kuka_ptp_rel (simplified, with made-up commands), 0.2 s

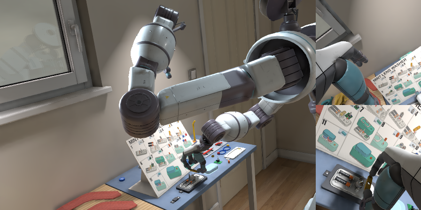R joints 56 14 -83 114 5 -103 87, 483 155 59, 2 -1 -100, 100 -6 2, 24, tips 24 28 133, 25 88 135, 9 55 78. L joints 86 61 -34 131 74 -109 55, 536 272 560, 0 0 -100, -100 0 0, 119, tips 22 14 152, 30 -130 154, 6 -130 154. Torso joints 533. Base. Camera -348 1169 740, 69 -69 -24, -72 -68 -14

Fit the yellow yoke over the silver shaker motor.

R: PTP_REL {A1 0.34, A2 -0.43, A3 -0.84, A4 -0.44, A5 -0.86, A6 0.98, A7 -0.61}
R: GRIP(8.5)
L: PTP_REL {A1 -0.05, A2 0.05, A3 0.02, A4 -0.03, A5 0.00, A6 0.06, A7 -0.05}
